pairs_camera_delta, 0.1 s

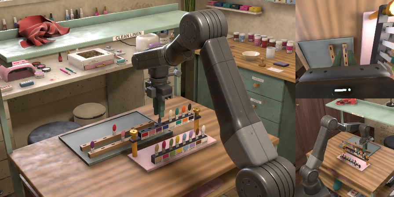R 43 56 1441, 3 92 39, 59 30 -75, 19. Base. Camera 706, -3 -92 -39

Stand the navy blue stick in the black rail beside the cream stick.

position x=-1 y=+3 z=+1 | base forward=+0 left=+0 turn_left=+0.0
